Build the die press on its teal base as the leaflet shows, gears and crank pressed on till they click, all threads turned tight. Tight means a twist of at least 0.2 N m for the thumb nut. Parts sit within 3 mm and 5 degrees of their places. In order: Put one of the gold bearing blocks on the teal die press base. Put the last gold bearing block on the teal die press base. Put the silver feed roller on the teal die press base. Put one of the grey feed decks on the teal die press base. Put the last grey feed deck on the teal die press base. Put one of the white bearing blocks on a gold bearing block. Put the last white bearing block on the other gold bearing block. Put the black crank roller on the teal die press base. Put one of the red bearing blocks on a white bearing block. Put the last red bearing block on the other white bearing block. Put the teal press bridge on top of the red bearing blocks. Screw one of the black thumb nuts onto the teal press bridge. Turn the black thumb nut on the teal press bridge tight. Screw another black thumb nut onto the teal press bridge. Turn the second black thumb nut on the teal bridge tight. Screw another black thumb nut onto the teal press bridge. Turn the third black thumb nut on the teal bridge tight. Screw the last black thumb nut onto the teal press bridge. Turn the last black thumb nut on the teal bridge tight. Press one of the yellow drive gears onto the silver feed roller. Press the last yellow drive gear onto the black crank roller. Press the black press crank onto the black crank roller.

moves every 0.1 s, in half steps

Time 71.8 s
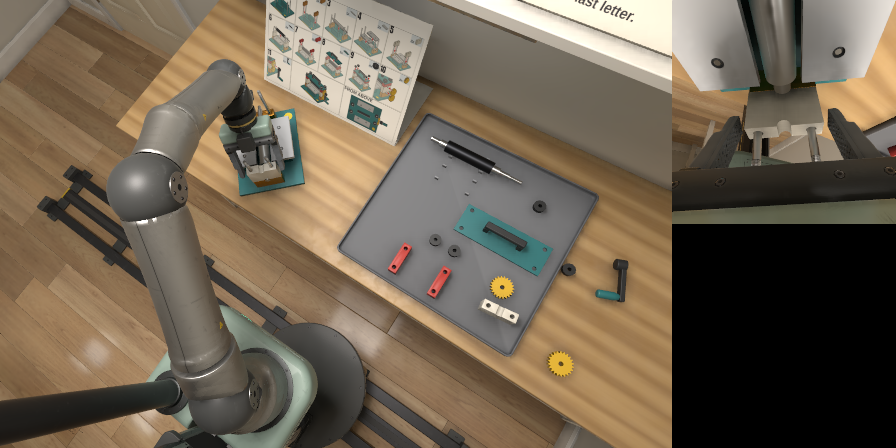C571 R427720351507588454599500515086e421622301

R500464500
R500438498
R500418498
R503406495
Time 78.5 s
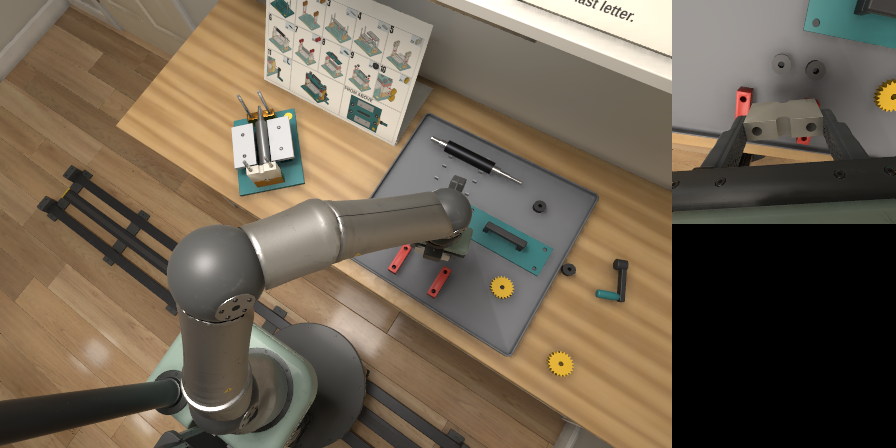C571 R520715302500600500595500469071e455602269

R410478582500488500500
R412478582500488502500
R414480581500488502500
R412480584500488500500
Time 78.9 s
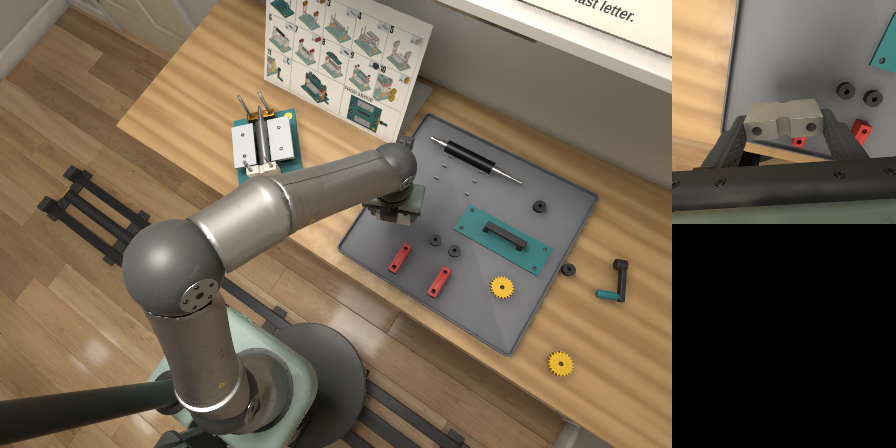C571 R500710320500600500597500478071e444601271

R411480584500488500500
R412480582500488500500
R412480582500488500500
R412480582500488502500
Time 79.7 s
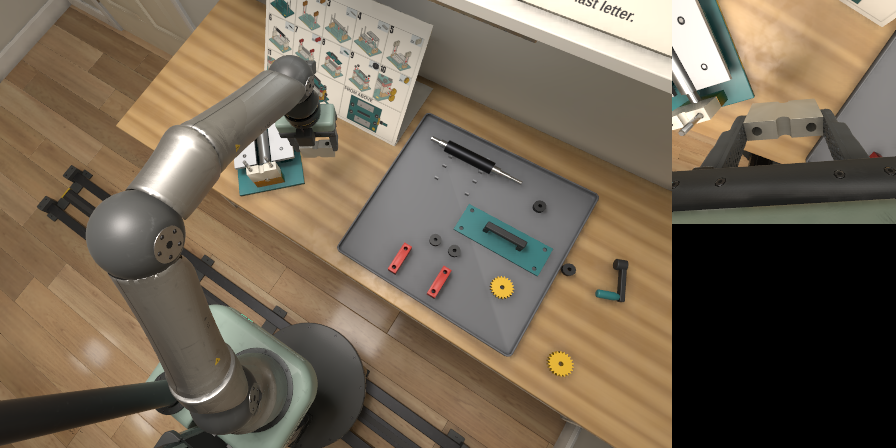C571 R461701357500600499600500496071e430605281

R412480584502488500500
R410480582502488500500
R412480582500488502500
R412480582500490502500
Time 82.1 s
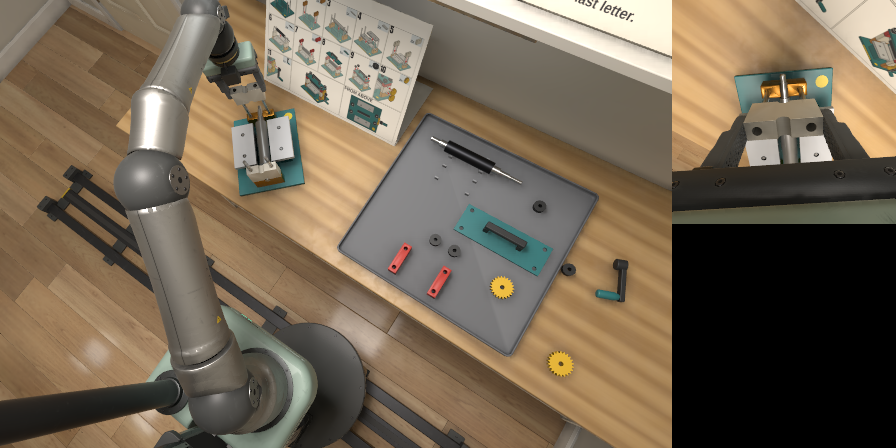C571 R420704396500600500599500515071e417629307

R500542500
R500560500
R500566500
R500556500
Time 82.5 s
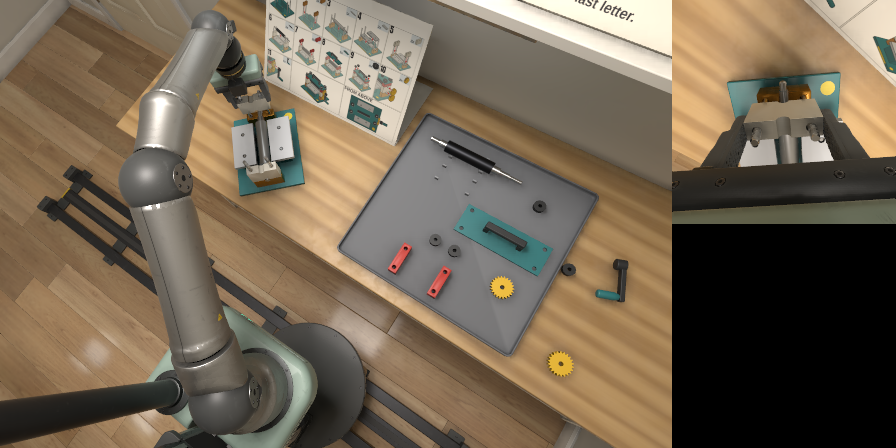C571 R420716396500600500599500515071e417632309

R500536500
R500516500
R500506500
hold
hold
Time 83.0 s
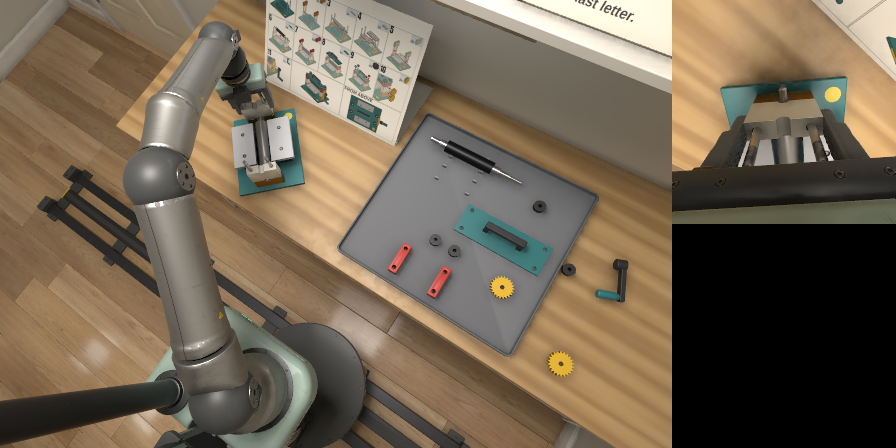C571 R420721396500600500599500515071e417634310

R500500500500500500515
hold
hold
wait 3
R500492500
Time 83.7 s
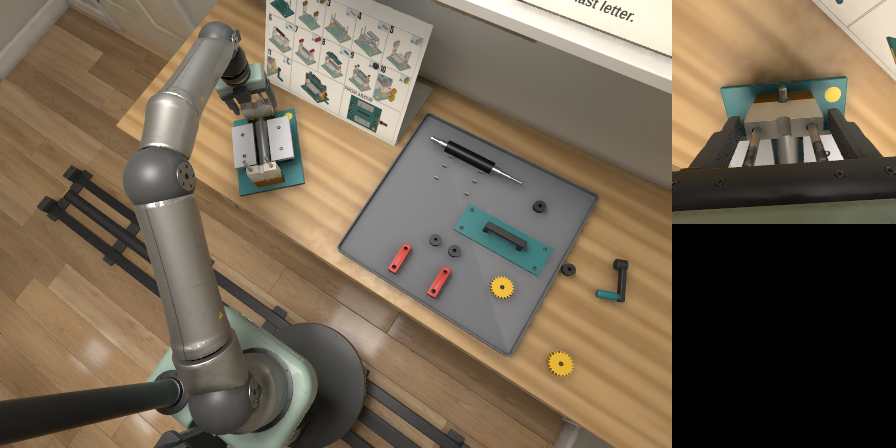C571 R420721396500600500599500515086e417634310

R500476500
R502452500
R502426498
R506410490498506500500
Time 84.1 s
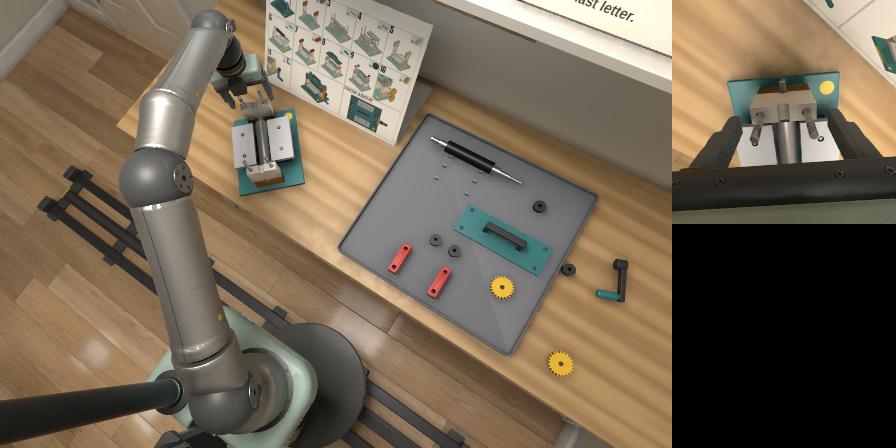C571 R420710396500600500599500515086e417630308

R516406480498512500500
R531414464498522502500
R544428441497536503500
R559450425493546504500e511440442
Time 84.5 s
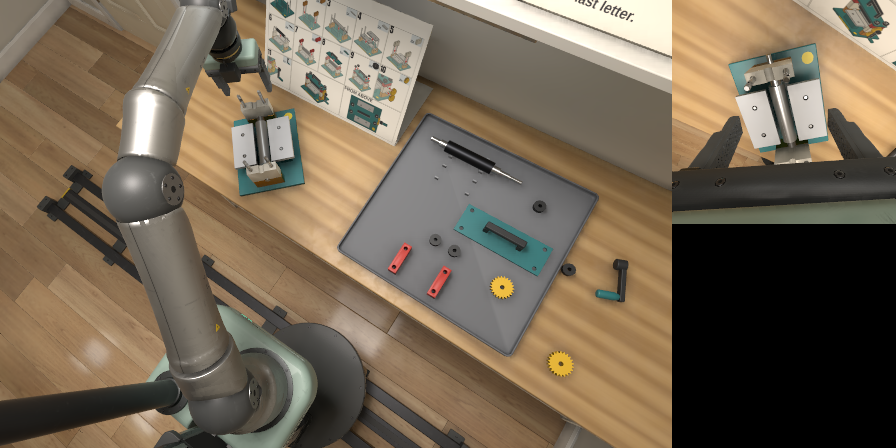C571 R427692387499600499600501497086e420619299

R569474414493552506500e513444440
R579494416495558505500
R589502424495560507500
R600512442495560507500
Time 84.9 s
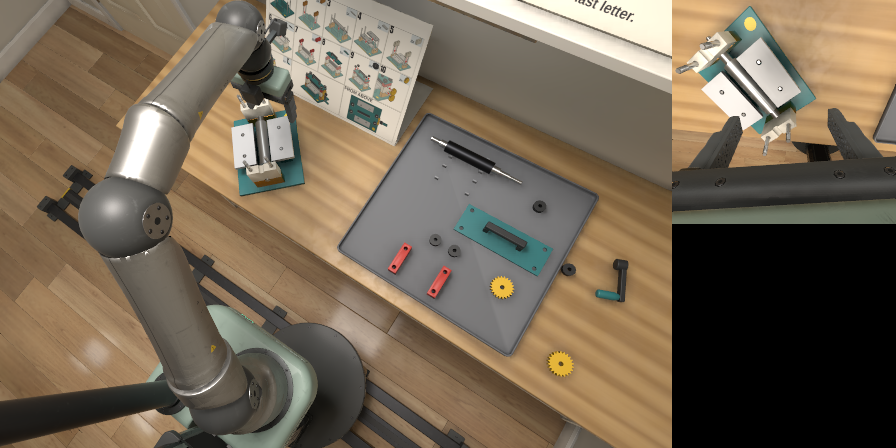C571 R444689369492600497589505455086e425608286

R607522457495558507500
R609528473497554507460
R612532487497552507460
R614536494499552506460
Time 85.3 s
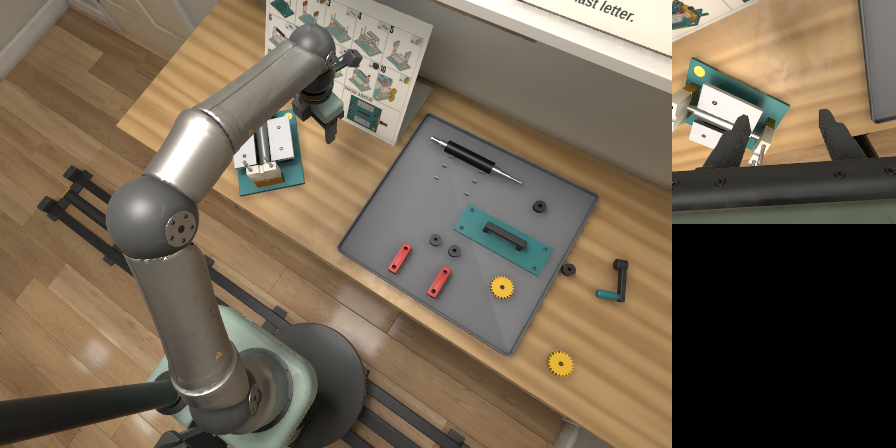C571 R468694362486599499561508422053e434609288

R614538496499550506487
R612536497501550506500
R615536498503550505500
R615536498503550505500e558544528
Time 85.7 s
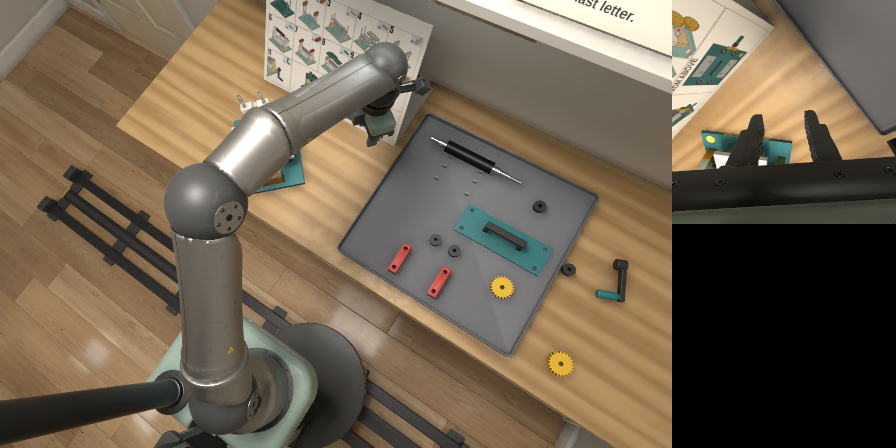C571 R494702361482598506526511404040e447617294

R615536498503550505500e560548527
R613536499503550505500
R616536496505552505500
R616536498505552503500
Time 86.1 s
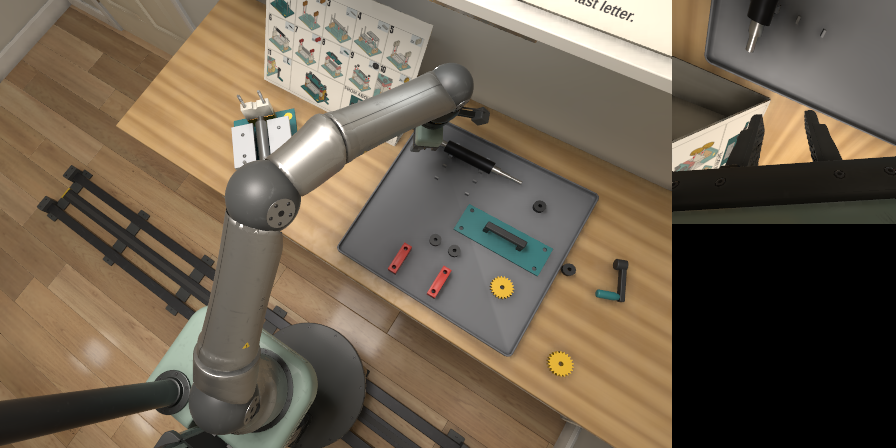C571 R520711361482597516486513402040e461628299

R617536500505550503500
R611538499507548503500
R602540497507544503500
R576538499504534501500
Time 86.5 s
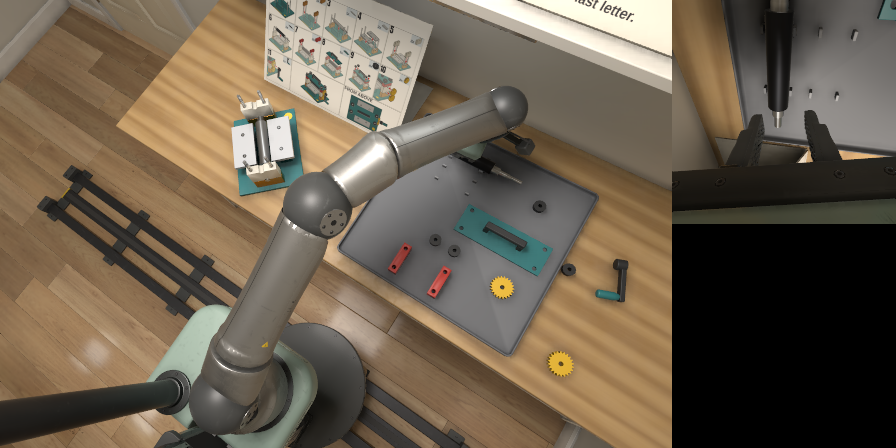C571 R544719360486596525451516414040e477642299

R539538501504518499500
R511526502
hold
R500502502
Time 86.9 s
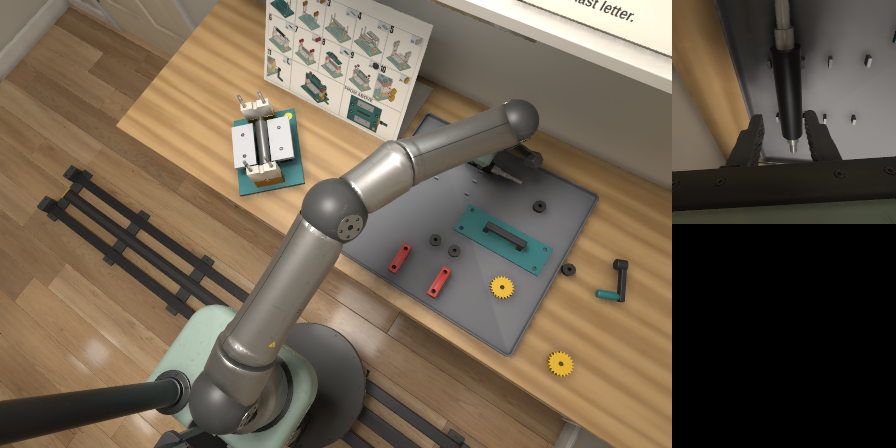C571 R549725360489595528445517418040e481646299

hold
hold
R500512500
R498526500498500500500
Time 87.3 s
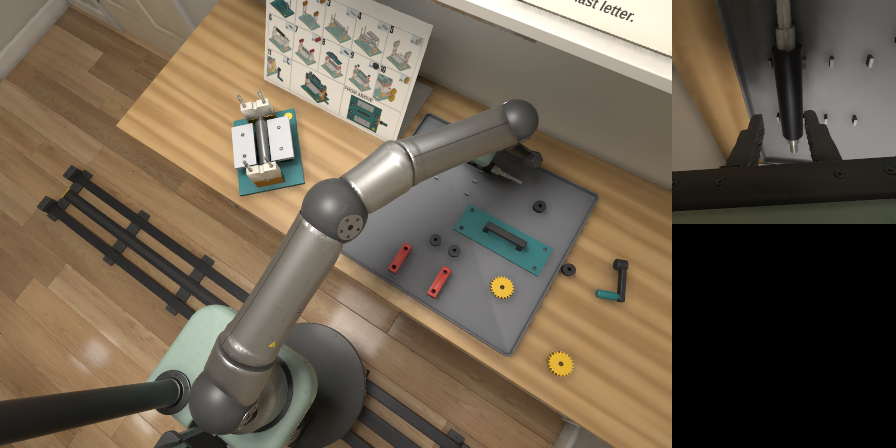C571 R549726360489595528445517418040e481647299

R498538500
R498542502
R500538500
R500526500
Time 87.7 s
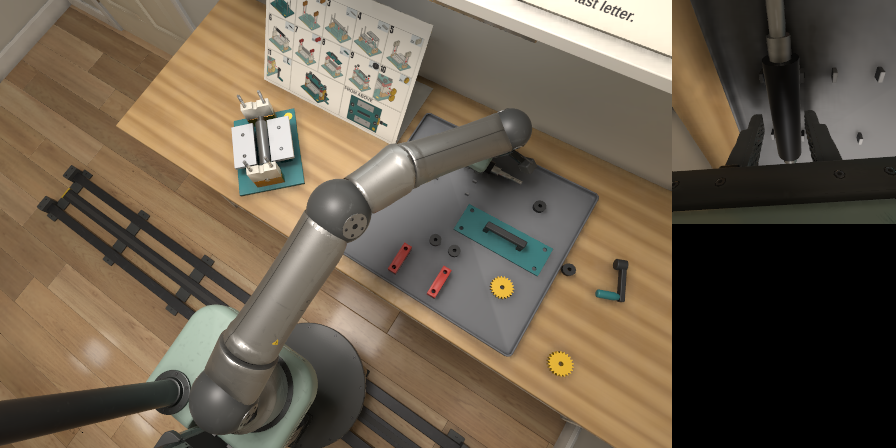C571 R549734360489596527445516418040e482651300

R500514500
hold
hold
hold
R500500500500498500477
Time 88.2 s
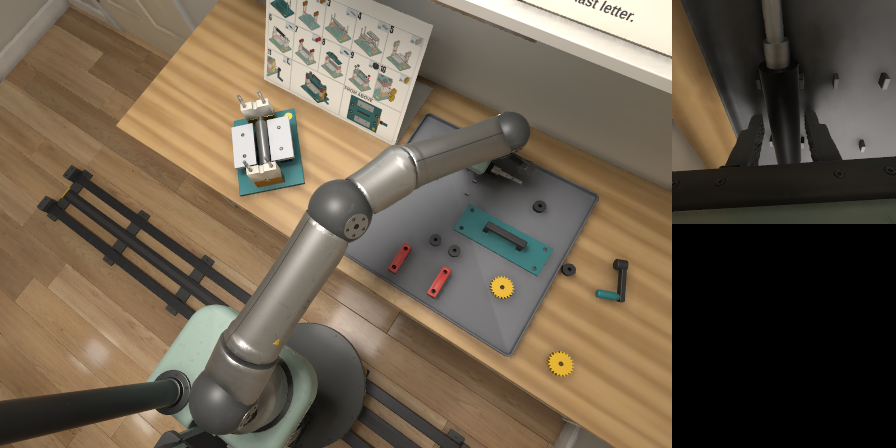C571 R549736360489596527445516418040e482651301

hold
R500500500500500500500
R500500500
R500492500
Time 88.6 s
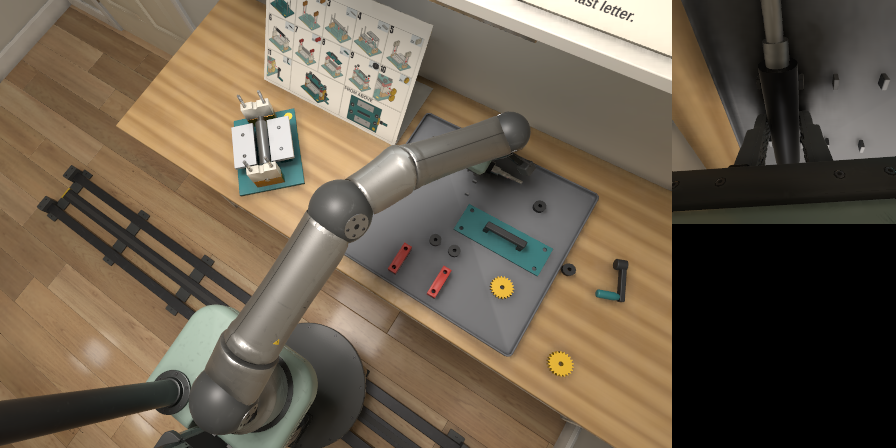C571 R549736360488596527445516418030e482652300

R498476500e490490502
R483452498500492500500
R456430496500480500500
R428420492498470500500
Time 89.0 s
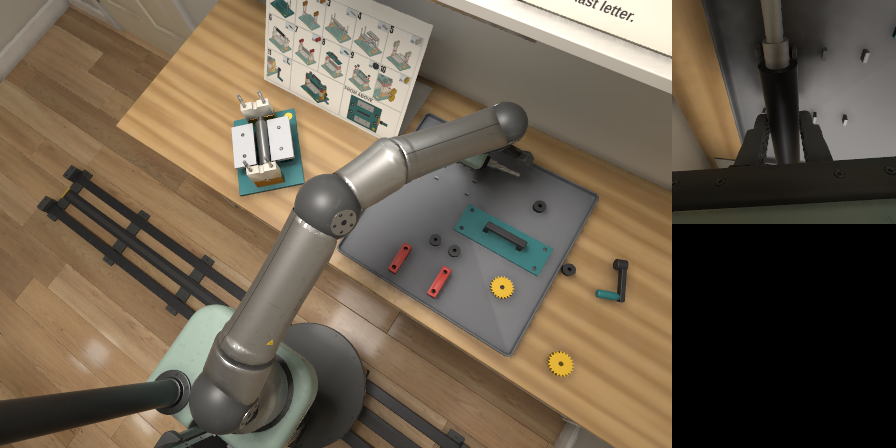C571 R542726360486596525454516413030e478645300

R405426489498460500500
R393438488496452501500
R388442487497450503500
R389440489497450503500
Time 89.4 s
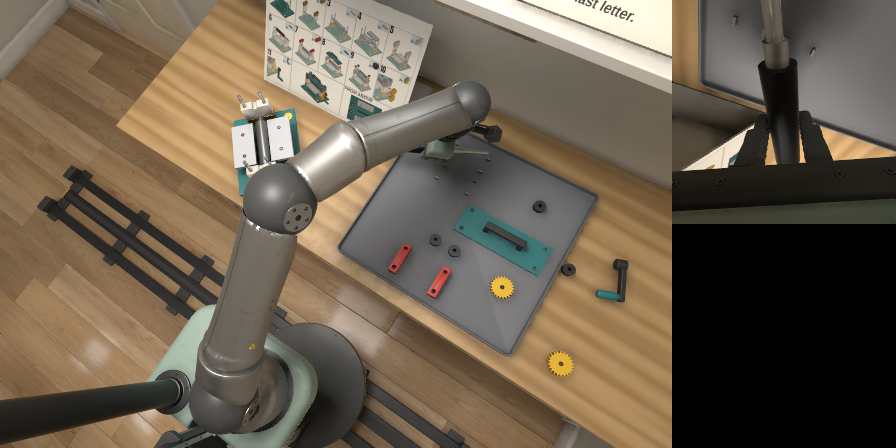C571 R519713357477596516488513402030e465629298

R392440486496452501500
R392442486496452501500e433448478
R390442486496452501500
R390442486496450499500
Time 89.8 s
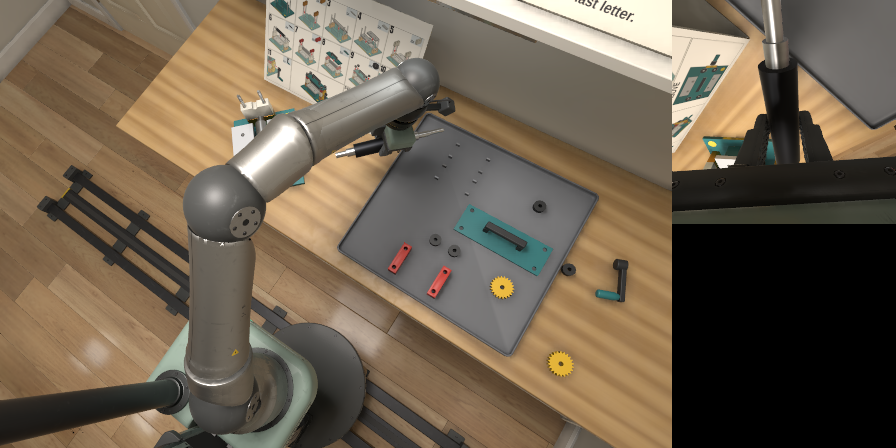C571 R495701354474596504524510404030e450617293

R392440486496450499500
R394440485498452498500
R394442485498452498500
R393442488496450499500
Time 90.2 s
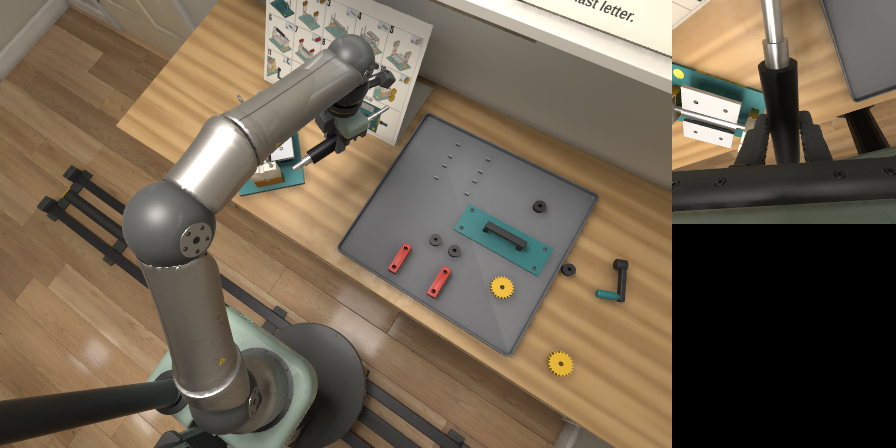C571 R471689351476597492558508419030e438608284

R393442490496450499500
R393446498498448498500
R392454512498442498500
R397466532497438497500
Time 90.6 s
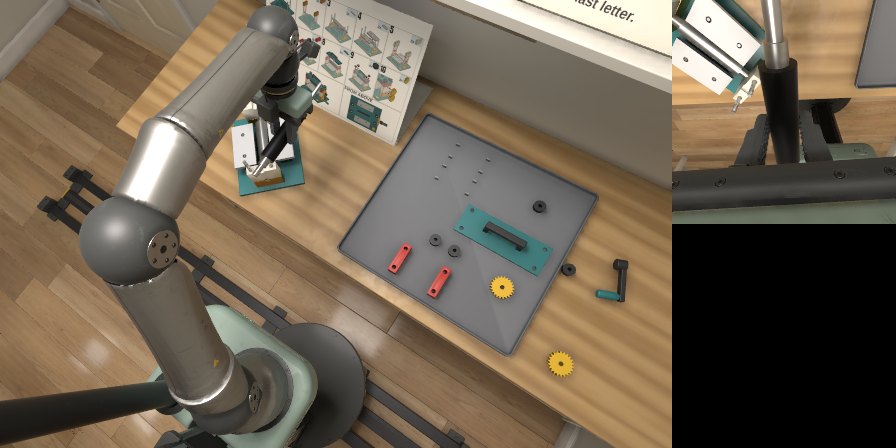C571 R448679352484597481587505451030e430603279

R403478553497434497500
R413496567497434497500
R423518575499438496500
R437540566501448496500e465552561
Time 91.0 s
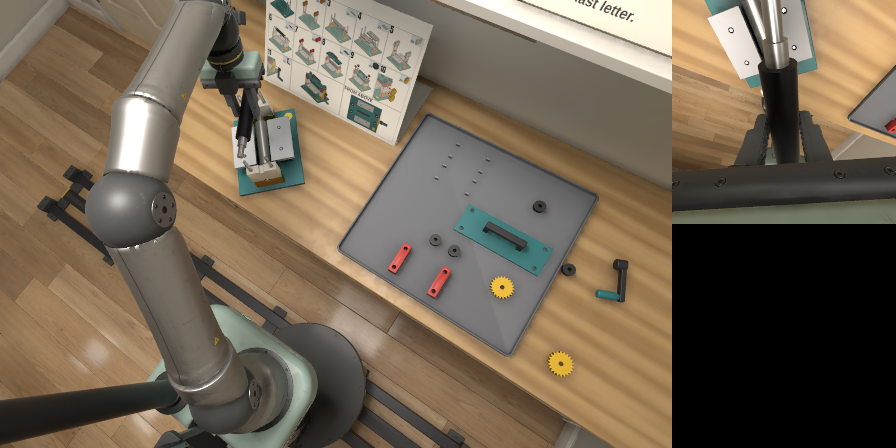C571 R429681367498597475600501497030e423612291

R454562552502460498500e470546550
R471576533500474500500
R487582515500488500500
R497582505502496500500
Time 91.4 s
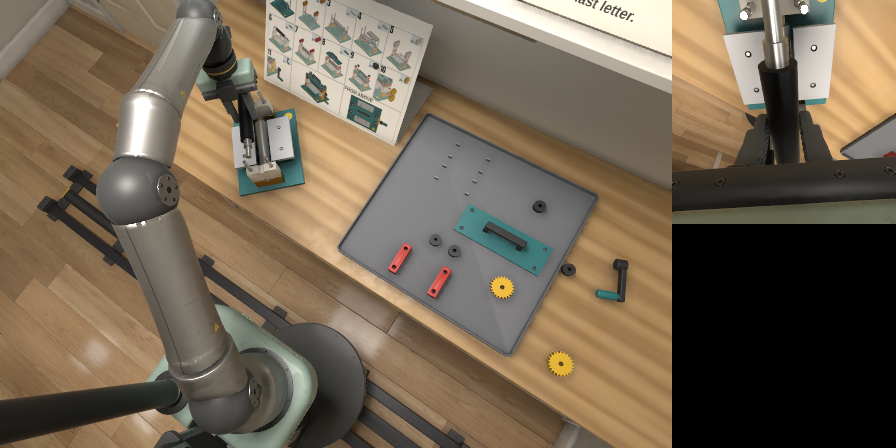C571 R423699374504597475599500515030e418620300

R500580500
R502568500
R502548500
R502526500
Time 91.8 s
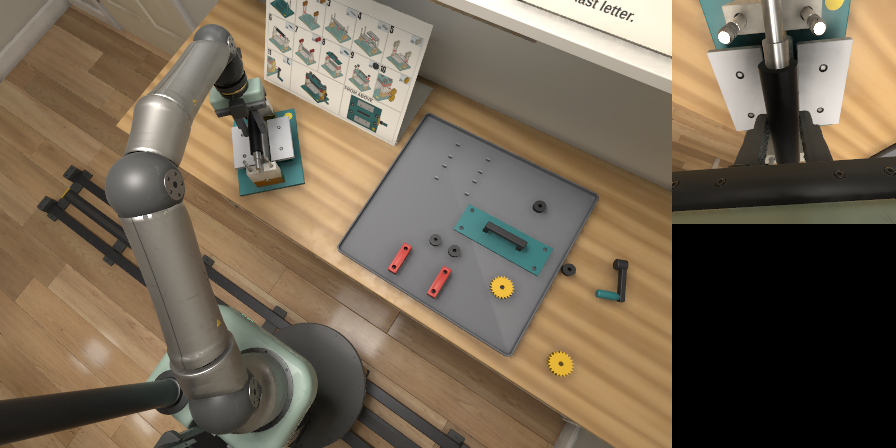C571 R423713374503597476599500515030e418624303

hold
hold
hold
hold
R500502500498500498500
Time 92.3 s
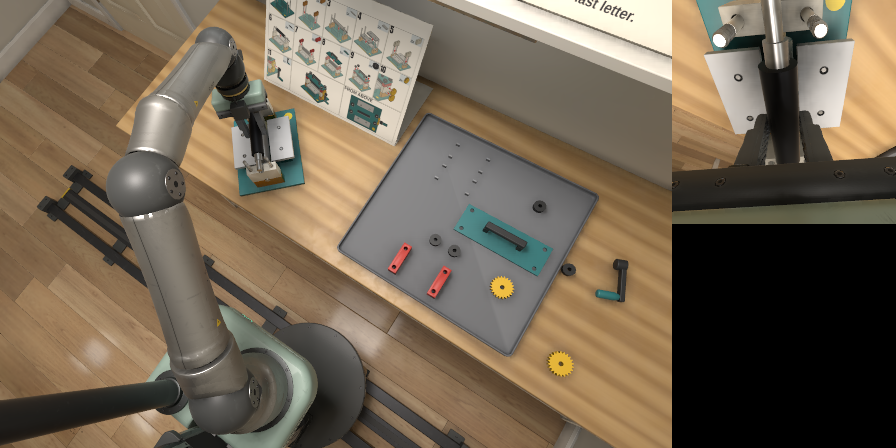C571 R424714374503597476599500515030e418625303

R500510498
R500514500
R500510500
R500504500
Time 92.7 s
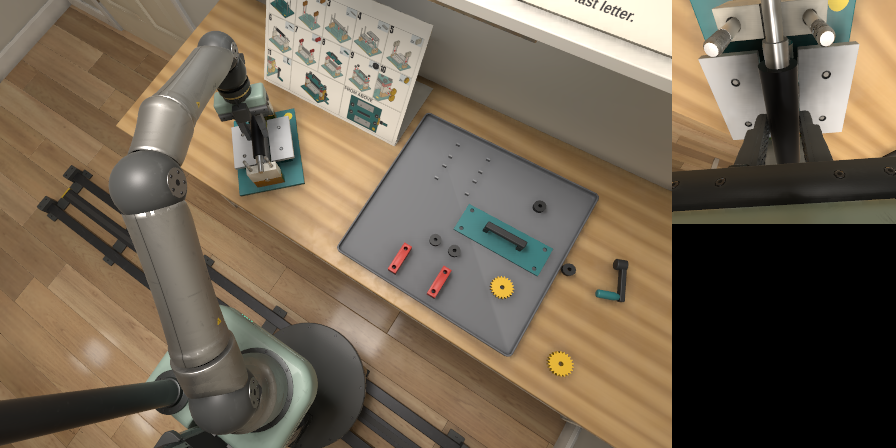C571 R424717374504597475599500515030e418626305

hold
hold
hold
R500500500500498500510
R500500500500498500508
